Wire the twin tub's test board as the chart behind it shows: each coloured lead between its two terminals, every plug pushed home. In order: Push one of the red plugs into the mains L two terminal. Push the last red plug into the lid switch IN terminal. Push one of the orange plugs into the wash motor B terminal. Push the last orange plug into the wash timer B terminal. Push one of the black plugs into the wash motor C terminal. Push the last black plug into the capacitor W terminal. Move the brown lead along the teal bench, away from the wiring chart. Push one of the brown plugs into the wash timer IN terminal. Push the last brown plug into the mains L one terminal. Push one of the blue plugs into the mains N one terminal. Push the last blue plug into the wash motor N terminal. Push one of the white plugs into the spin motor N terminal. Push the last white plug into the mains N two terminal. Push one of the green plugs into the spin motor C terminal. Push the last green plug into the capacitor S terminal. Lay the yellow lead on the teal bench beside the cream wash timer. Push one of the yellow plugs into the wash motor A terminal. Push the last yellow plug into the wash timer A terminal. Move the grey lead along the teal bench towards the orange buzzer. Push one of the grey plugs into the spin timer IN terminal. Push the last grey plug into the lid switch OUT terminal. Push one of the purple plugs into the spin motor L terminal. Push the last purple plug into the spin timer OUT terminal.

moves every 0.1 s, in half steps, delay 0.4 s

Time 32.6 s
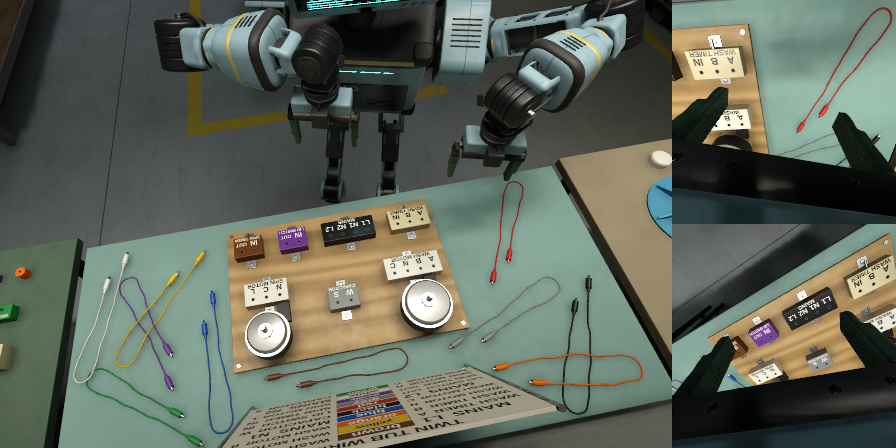C560 R488660395500600500599500487110e419621428 L571677382500600500599500488110e630624432

hold
R500494500e499506494 L500494500e498488504
R501482502e500514484 L500482500e493464511
R501466502498500501500e502508480 L500464500498500501500e488442519
R499452503e507496484 L499452503e487430521
R499440503e510484489 L499440503497500499500e484426521
R501444502497500499500e509478495 L501442502e485430518
R501454502e507474500 L501452502e489440513
R501458502e506470503 L500458500e490442511
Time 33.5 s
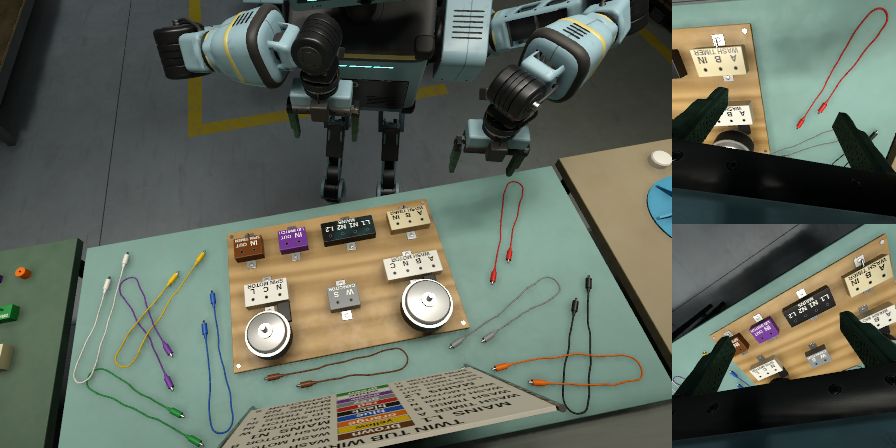C560 R488655396500600499599500487110e420623425 L571671383500600499599500488110e629617434

R501452502e510466506 L500454500e487438514
R500456500e509466508 L500456500e487440514
R500462500e509468511 L501462502e488444512
R500460500e511468515 L500462500e486444513
R501466497e512470516 L499466498e483446510
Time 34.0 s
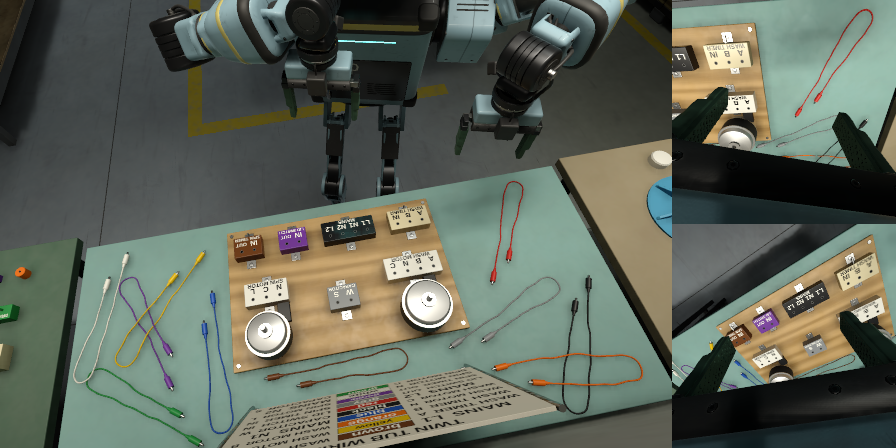C560 R488640396500600498599500487110e422616424 L571657383500600498599500488110e625599438

R500484496503500501500e512480516 L499484498503500501500e481456504
R499502494504500500500e508502507 L500502496e486478496
R499508494 L500508496502500499500
L501508497
R500494500
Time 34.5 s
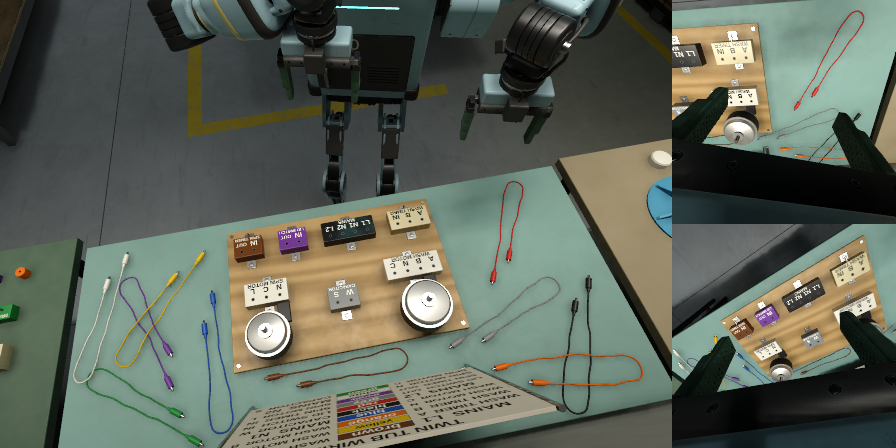C560 R488630396500600498599500487110e425607428 L571646383500600498599500488110e621583442

hold
R499498503500500500460 L502498503500500500460
R482508506500500500460e477494509 L511516496501498502460e519522493
R460520511500500500460e449486523 L526536489500496504460e537542492
R435534519499516498460e420478542 L552542502498482520460
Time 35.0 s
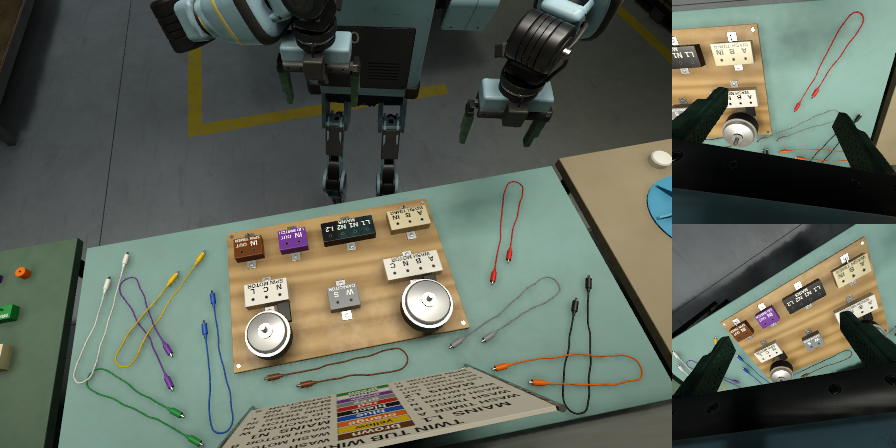C560 R488631395500600500599500486110e426608428 L571648382500600500599500488110e619581441

R418542527500536496460e405484555 L576534523493466536460
R416542530500548496460e407504554 L584526537492458542460
R426540527501552495471e421520546 L577522536491458540500
R433538520501552495500 L566520531493462536500
R445528516502544496500 L556518525492468530500
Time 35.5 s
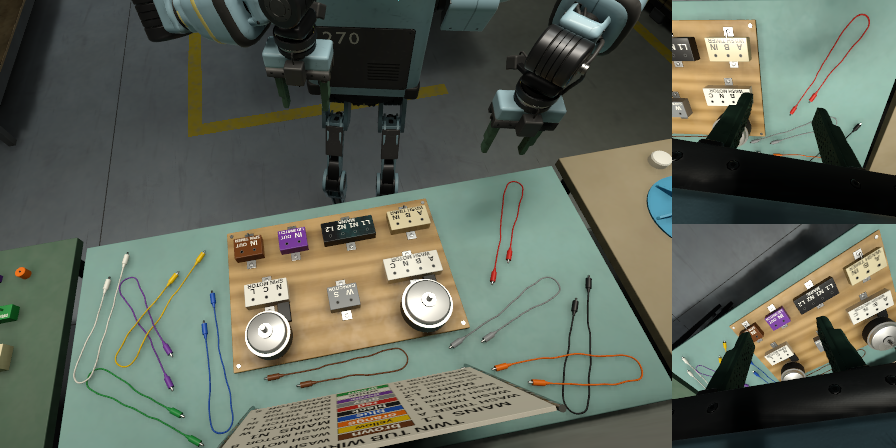C560 R477637398501600499598499478059e416606433 L579655382490600499600509498056e628588442

R457524514502536496500 L550516522492470523500
R460522511502534496500 L549516520493472520500
R452524514502540496500 L549530509487474514500
R439532519504552495500 L553560488473478502500
R427540522505562493500 L540582465466492485500
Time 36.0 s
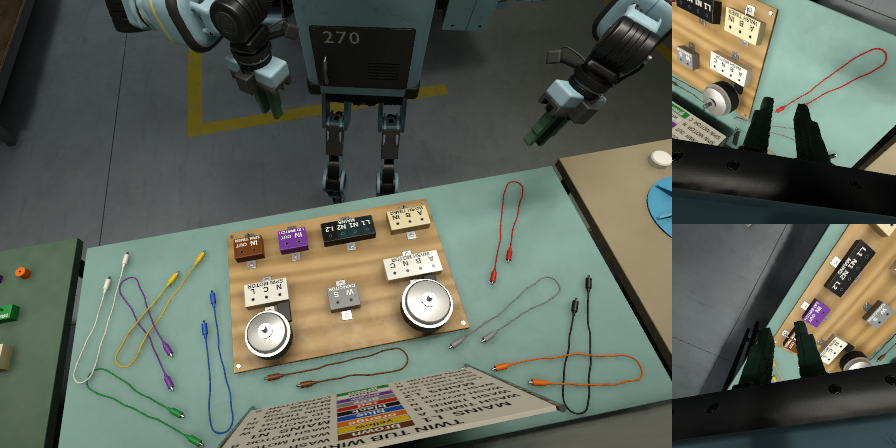C560 R459647404505600499579495439022e395609446 L597661391461590482586542528023e654619466

R422542525505566493500e446526571 L506584443466514466500
R429538521504558495500e454520568 L484570437471528459500
R446530515505542497500 L481550451478526466500
R460524511505528497500 L486536464485520474500e506446471
R468518512503524498500 L487528470488518479500e501464469
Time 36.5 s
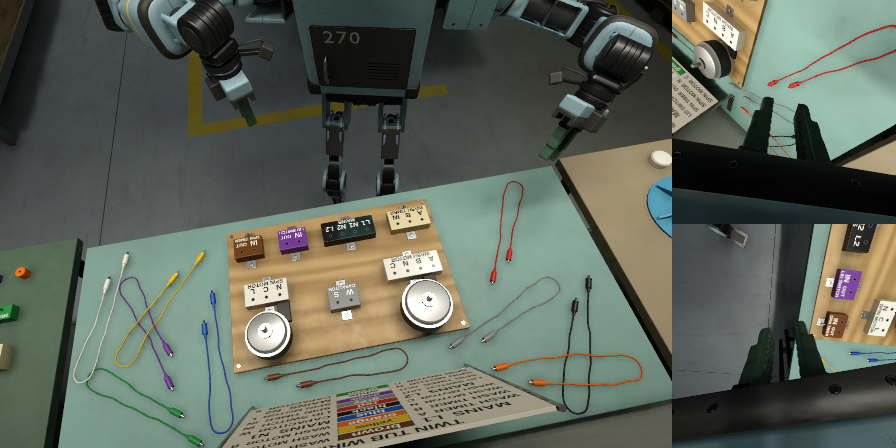C560 R444655409510599499543495410022e383616457 L608675388463583459580551530023e654659477

R466518513502524496500 L488526472488518479500e494506474
R459520512502528496500 L485534462484522477500e478562471
R446530515503532498500 L476558447478532466500e462596459
R445530516503528498500 L471572438474538464500
R451530515503516498500 L480578447477532472500
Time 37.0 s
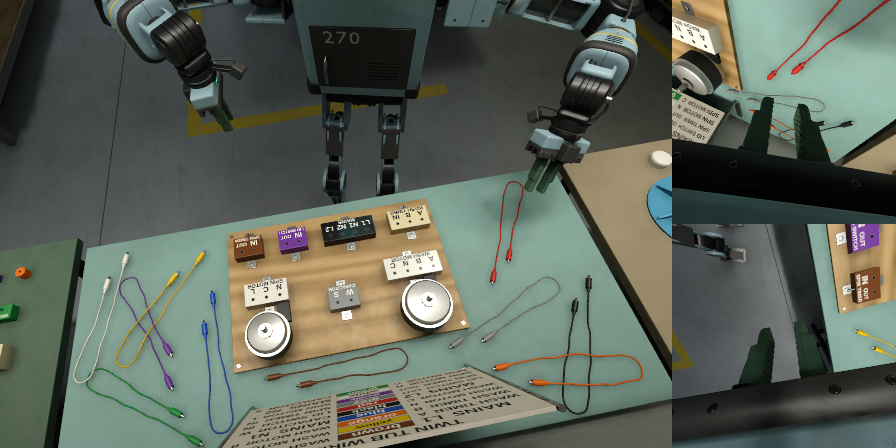C560 R431663413513599499509497400022e375621470 L604687376476584451595530505023e656647471

R467514510 L496566461480520482500
R487506505 L509556479
L513538490496502498500
L510518497
hold
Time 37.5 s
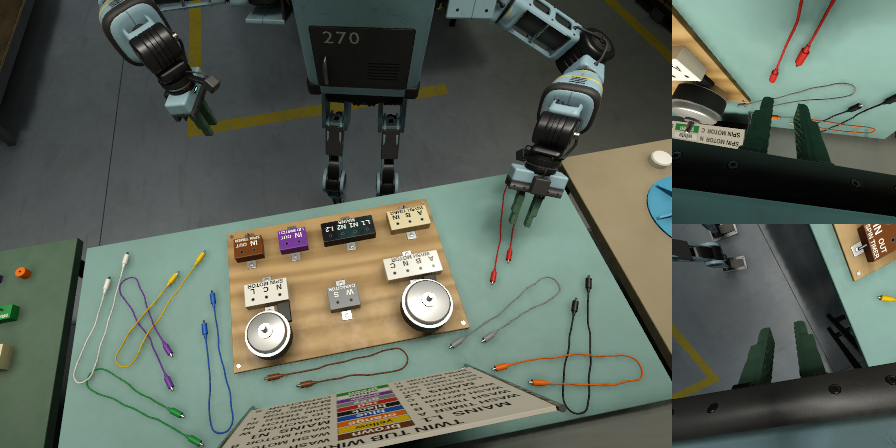C560 R418670417515599498488500401022e370626482 L598704363482579441597503475023e647666462

hold
L502520492492502502500
R500500500 L502540483486506504500
L500554477481508507500
L499552475479506508500
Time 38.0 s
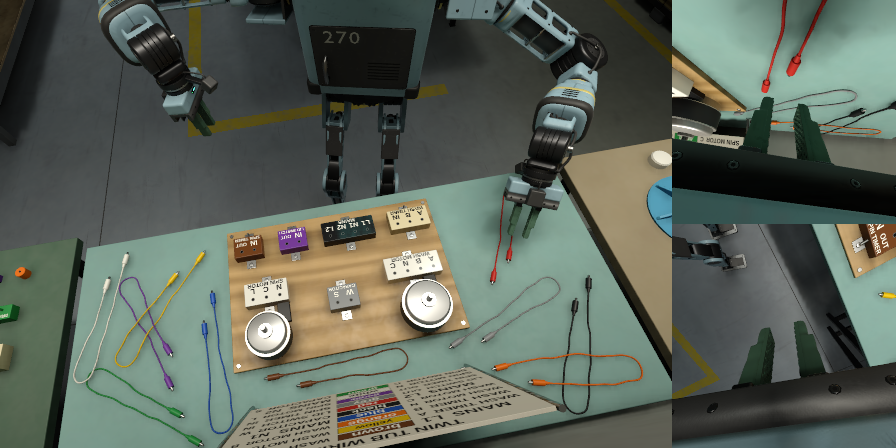C560 R417670417515599498488500401022e369627483 L599710361482577439596500472023e646670462

L500552484485504506500
L500544493492502502500
L501532497
L500522500
L500512500
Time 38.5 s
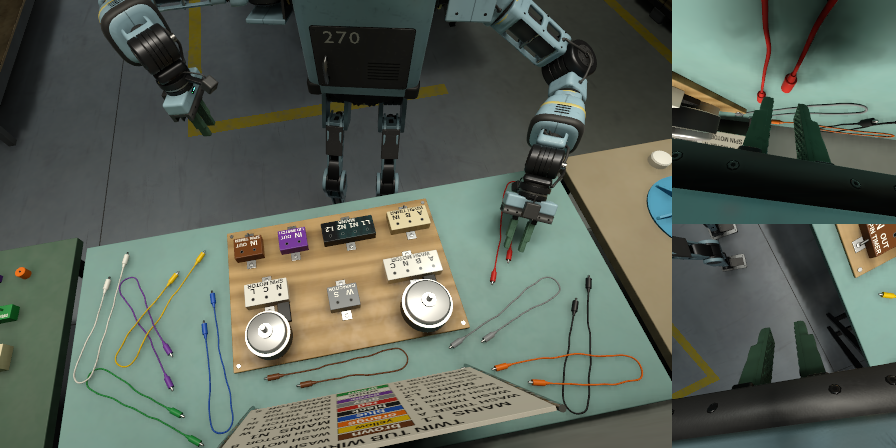C560 R417670417515599498488500401022e369627483 L599722356476567430595501468023e643676465

L500506500500500500500
hold
L500506500502500499477
hold
hold
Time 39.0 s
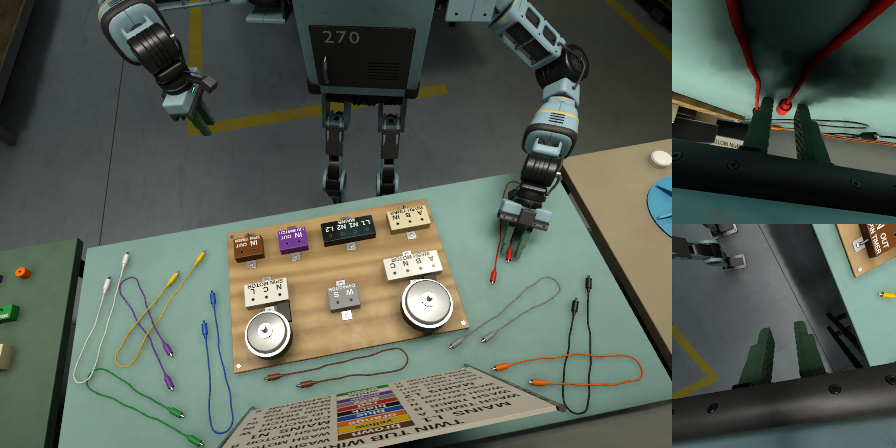C560 R417670418515599498488500401022e369626484 L600728355475565428594500467023e641680466

hold
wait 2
L497480499
L493448500500502496500
L486410499496510486500
L480392505493520472500
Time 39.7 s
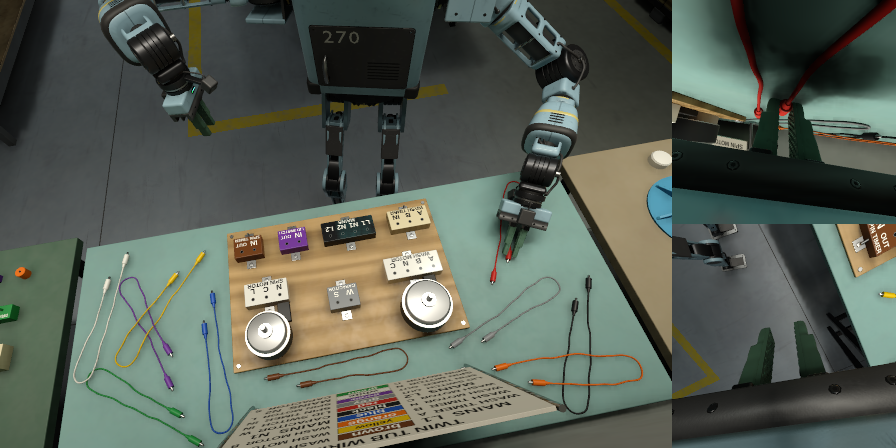C560 R417670418515599498488500401022e369627483 L599728355474565428594500467012e641680466

L474380503491528461500
L465386504490534455500
L442400508490538450500
L418420511489540446500
L400452512491540445500
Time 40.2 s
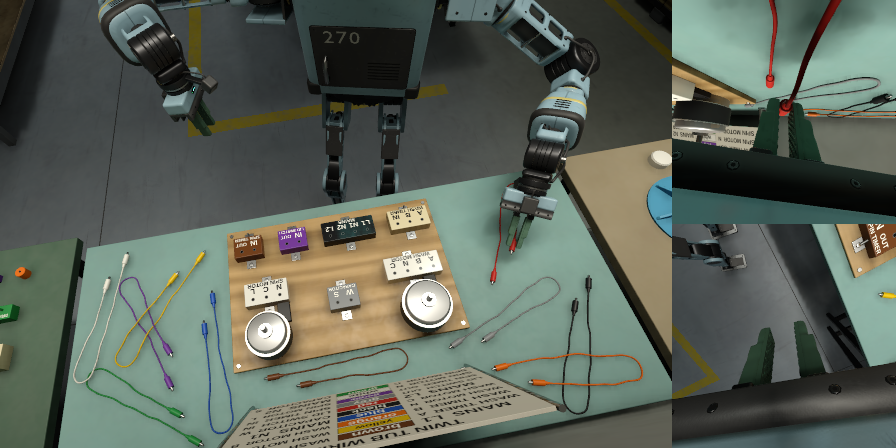C560 R417670417515599498488500401022e369627483 L597711356477566429591489460012e645673464

L392478514491540445500
L390494513492542447500
L392498514494542446500
L395502515496542445500
L395502515497542446500
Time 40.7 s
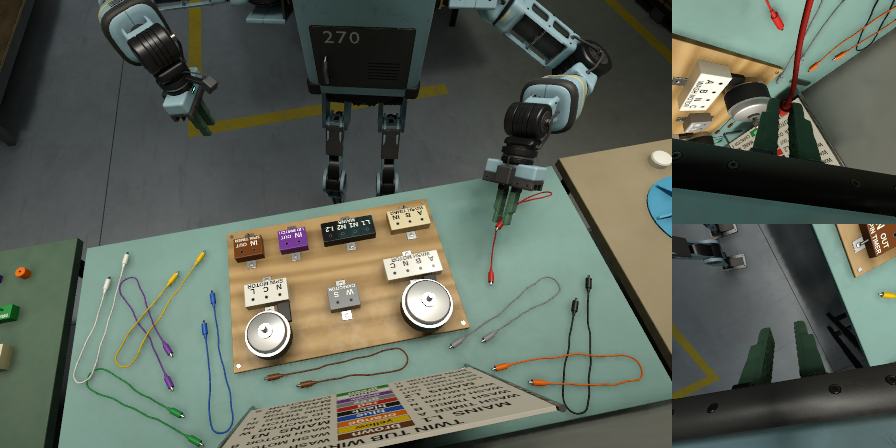C560 R417670417515599498488500401022e369626483 L579688358484569430557448436012e641668450

L394502513497544446500
L396502512499544447500
L395502515499544447500
L392502517501544446500
L389502516502544448500
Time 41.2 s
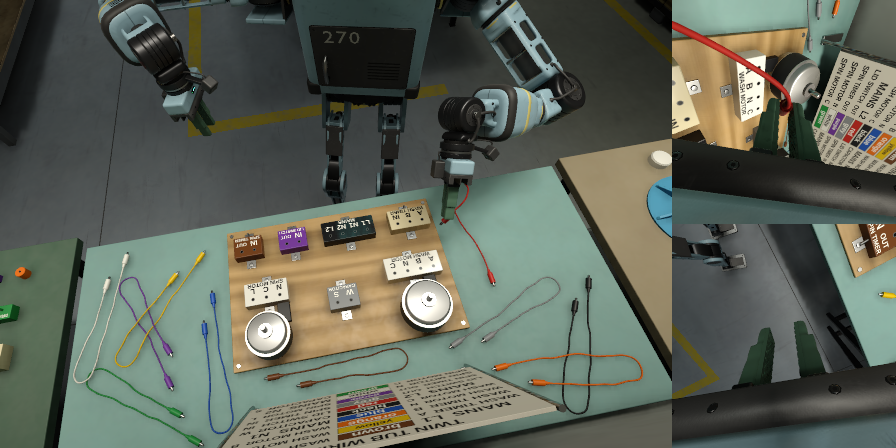C560 R417670417515599498488500401022e369627483 L550687362493572431497430428012e621672430

L386500515503544450500
L385502516505544449500
L380504517506544450500
L380514517506542455500
L387528517506538459500
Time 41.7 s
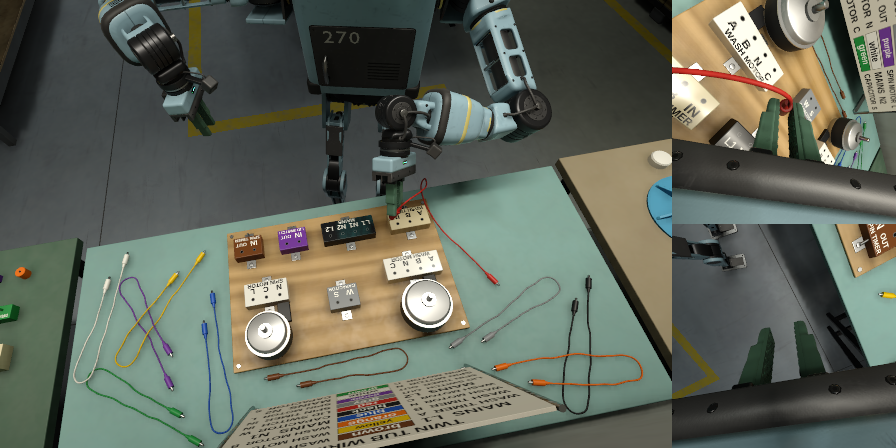C560 R417670417515599498488500401022e369627483 L521687365501574432437448442012e595666414

L404540514506532466500
L427546510504524475500
L449546509502514487500
L466538506501506497500
L485522502500502500500
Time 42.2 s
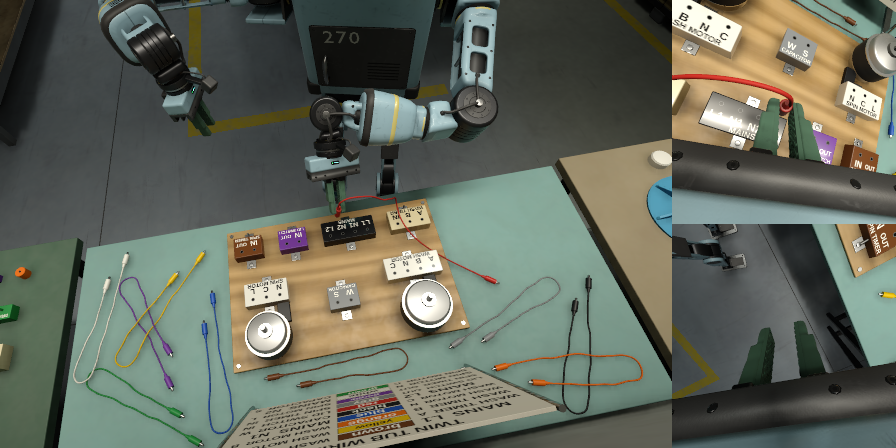C560 R417670417515599498488500401022e369627483 L490691369509575435405487472012e562657409

L496508500
hold
hold
hold
L524504493
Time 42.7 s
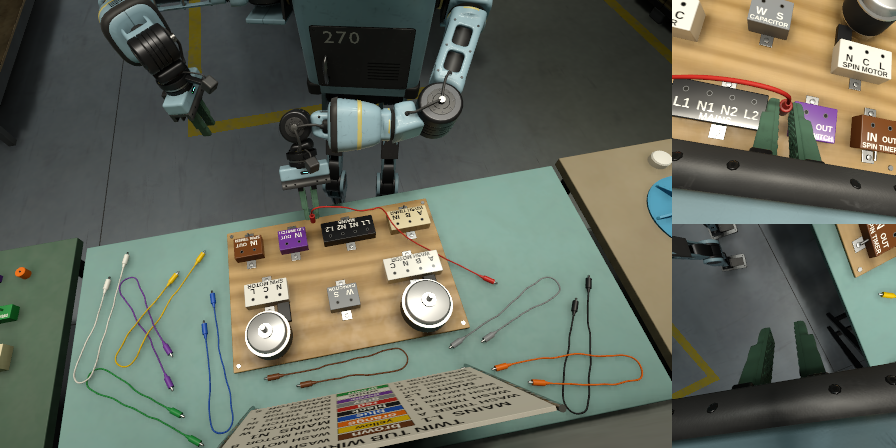C560 R417670417515599498488500401022e369627483 L477700371511575435401500483012e548658413

L546510487
L552524486502500499500
L539538491
L520544495
L506538499
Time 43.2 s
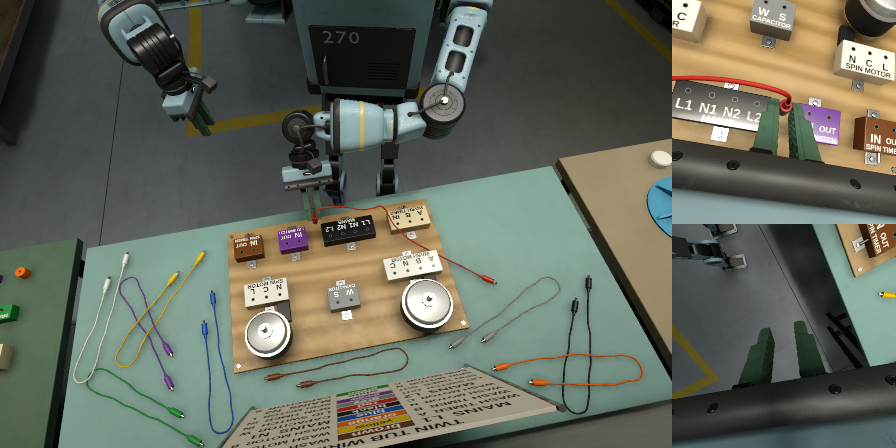C560 R417670417515599498488500401022e369627483 L480701370511575435401500483012e550659412

L500530500
L498524501
L500520500
L500518500
L501514502
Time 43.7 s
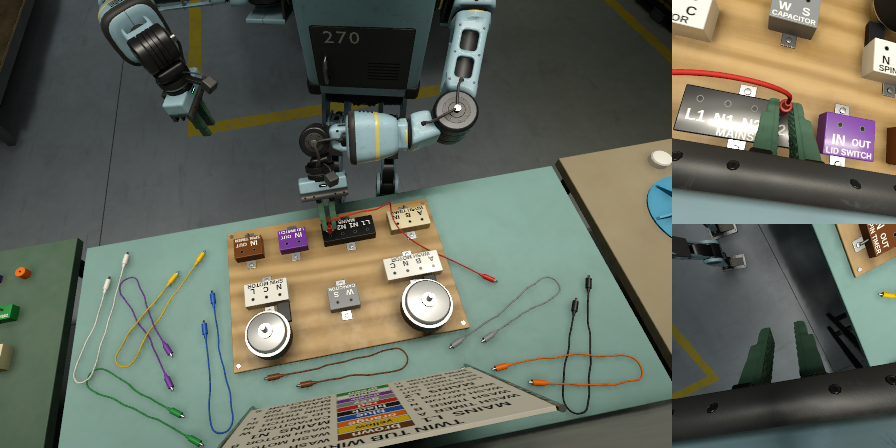C560 R417670417515599498488500401022e369627483 L487710368511576435401500483012e558663412

hold
hold
hold
L500508500
L500512500
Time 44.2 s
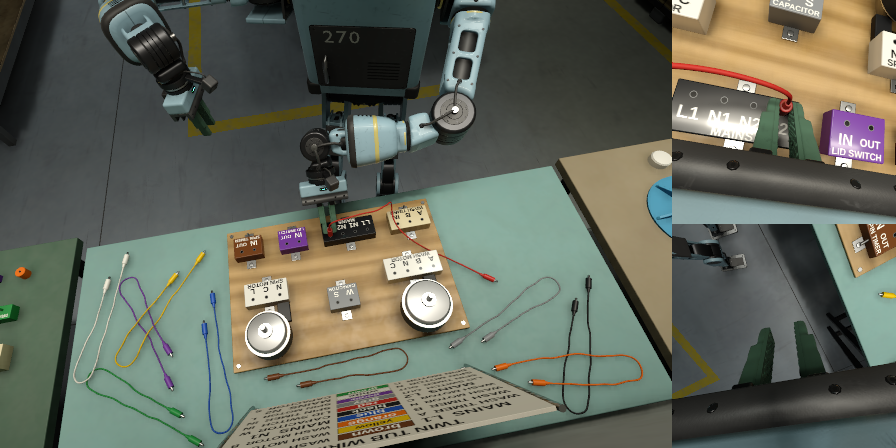C560 R417670418515599498488500401022e369626483 L487714368511575435401500483012e557665413

L500520500
L500528500
L500528500
hold
hold
hold
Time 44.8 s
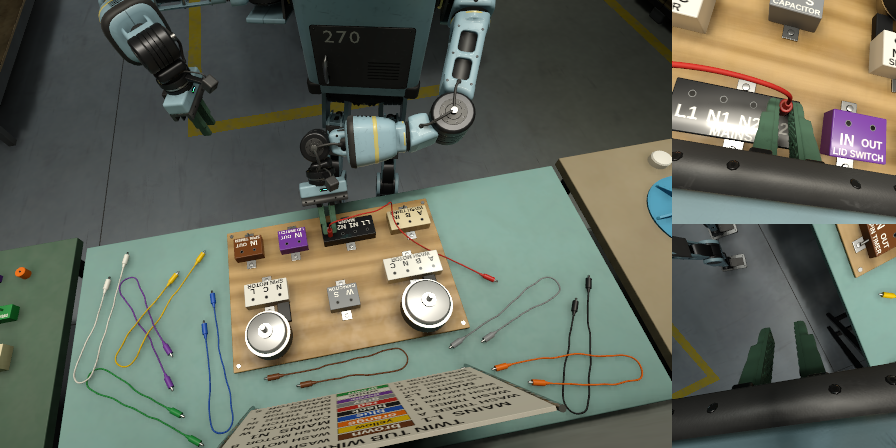C560 R417670418515599498488500401022e369626483 L487715368511575434401500483012e557666413

hold
hold
hold
L499506503
L499498503505500501510
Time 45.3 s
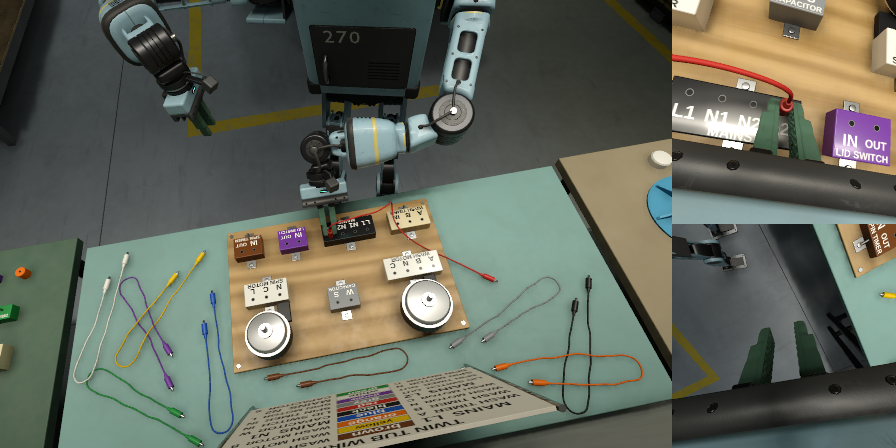C560 R417670418515599498488500401022e369627483 L487716368511574434401500483012e557666413

L499496503503500501508
hold
hold
L501498502503500501500
L498478517
L496452533
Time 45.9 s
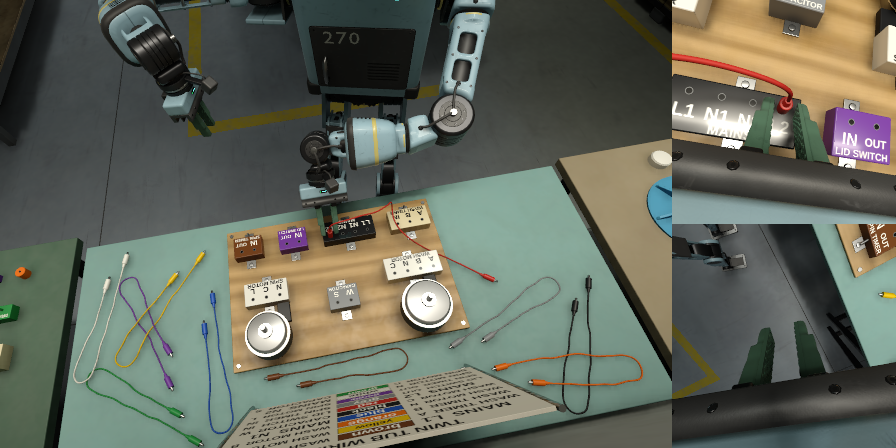C560 R417670417515599498488500401022e369627483 L487716368511575435401500483021e557666413

L498422545
L506404543499496503504e507460484
L529406518501480513500
L551420489502462527500
L567448472501448534500e551488489
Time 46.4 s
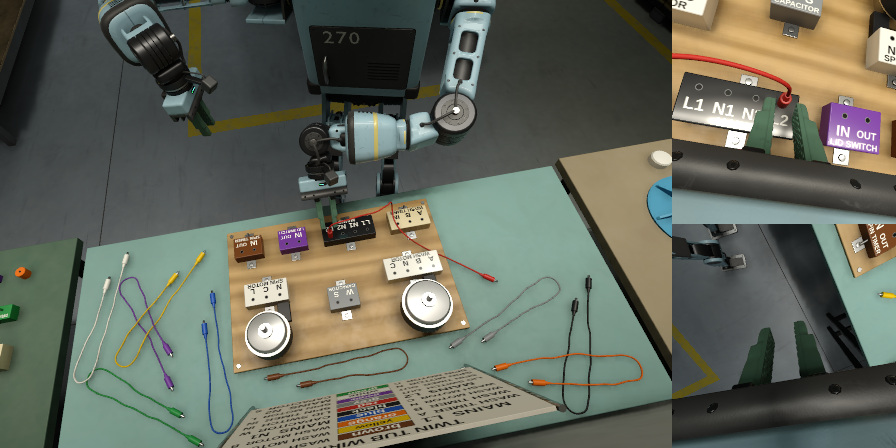C560 R417670417515599498488500401022e369627483 L487710372511576435401500483020e558664412

L574470468500440539500e557478487
L571488470500438539500e559468486
L567496475499438538500e558464489
L565500476499438538500e554474494
L562500475498438536500e550480499
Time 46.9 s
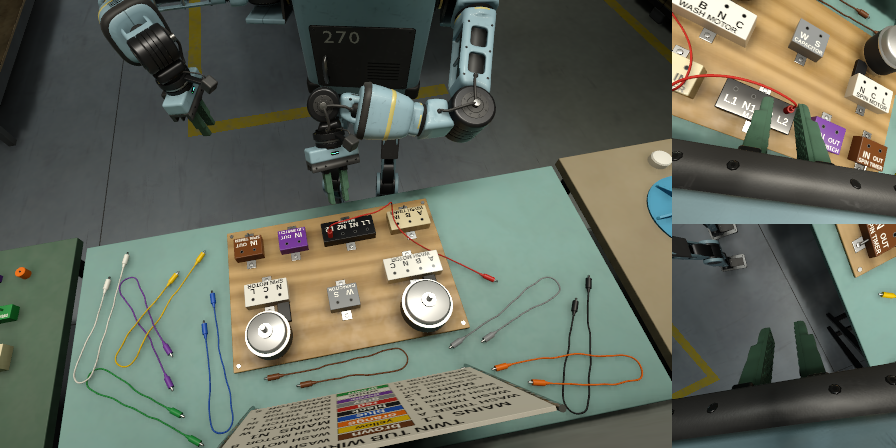C560 R417670417515599498488500401022e369626484 L496689375513578438410483460024e565658409

L562504475498436536500e545496502
L559502475495434535500e540508505
L557504478496436533500e538502506
L554500478495436531500e535500505
L554500478493434532500e534506506
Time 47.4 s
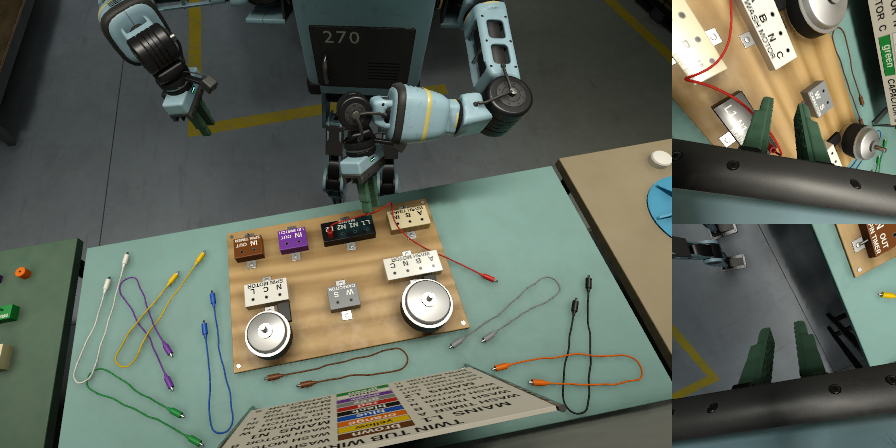C560 R417670417515599498488500401022e369626484 L514687368517582445456457421024e581650406

L555506479495434531500e534500506
L556500477492434530500e532496507
L554498478491434528500e527506510
L553504480492434526500e522518510
L554502478491434524500e525504506
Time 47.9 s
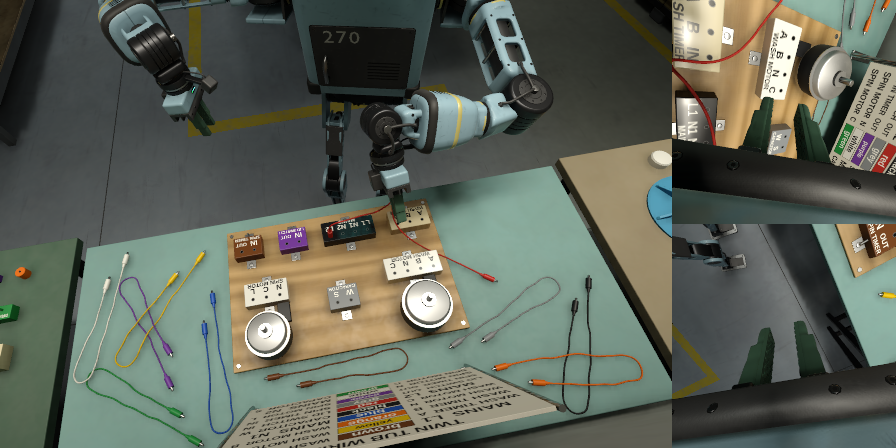C560 R417670417515599498488500401022e369627483 L529687362522585453522448417024e591652408

L554502478489432525500e526494505
L556500477488432523500e525498506
L557500478488432523500e519506510
L557506478489432520500e517512509
L558506476486432520500
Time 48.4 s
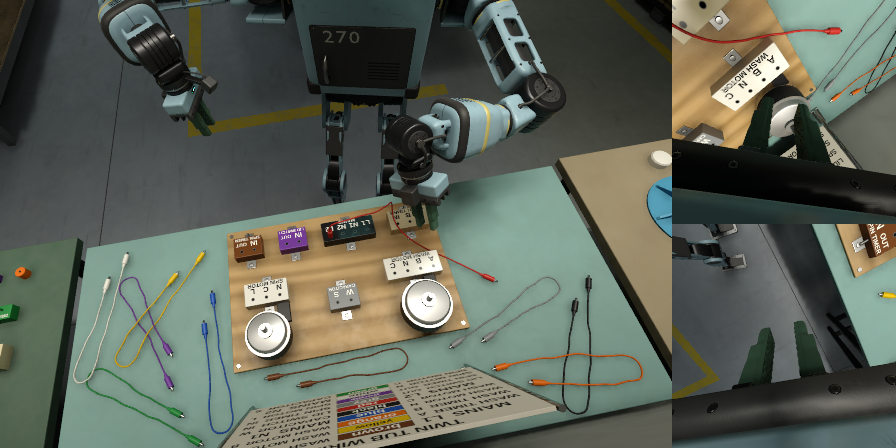C560 R417670417515599498488500401022e369626483 L544688356527588461577456453024e598653410

L559516477486432520500
L560522476485430518500
L557534478487432517500
L551548480486432515500
L546558483485432514500e499526510
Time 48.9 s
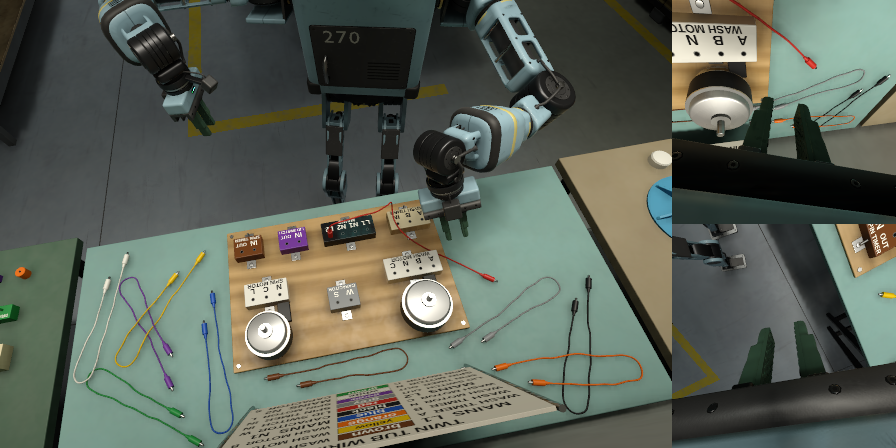C560 R417670417515599498488500401022e369627483 L559688350531590469595472515024e603654412

L534564487485440511500e496526509
L529562490486450508500
L521558492491468505500
L517544493497486502500
L510524497
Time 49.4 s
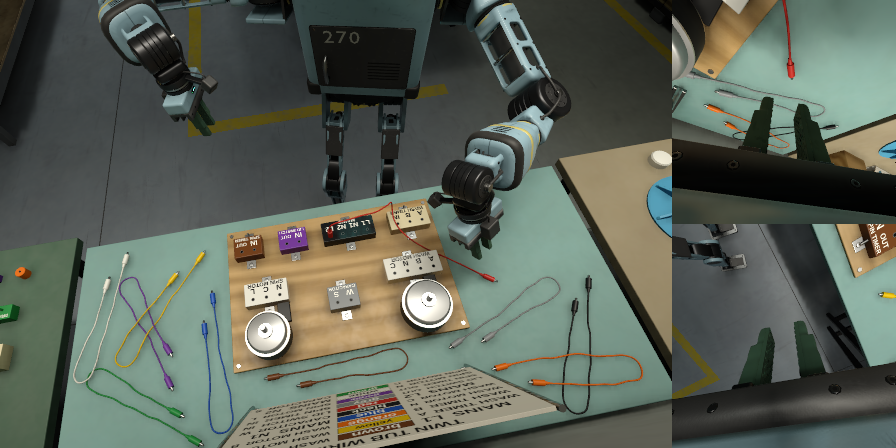C560 R417670417515599498488500401022e369626484 L573699345534591478569492572024e605661415

hold
L500500500
L500500500500500500500
L500504500499500498500
L507518496496500493500
